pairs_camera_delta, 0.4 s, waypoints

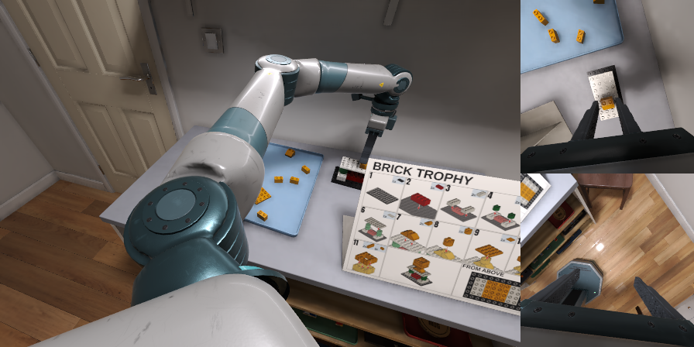R 464 392 81, 0 75 66, 38 61 -70, 128. L 364 -60 799, 0 75 66, 50 -57 65, 39. Base. Head 68 41. Camera 597, 0 -75 -66

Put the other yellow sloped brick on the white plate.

R: position x=+0 y=+0 z=+0 | L: position x=-45 y=-21 z=+23 rotation rx=+0.0 ry=+14.5 rz=+12.7 grip=+7 | base forward=+0 left=+0 turn_left=+0.0
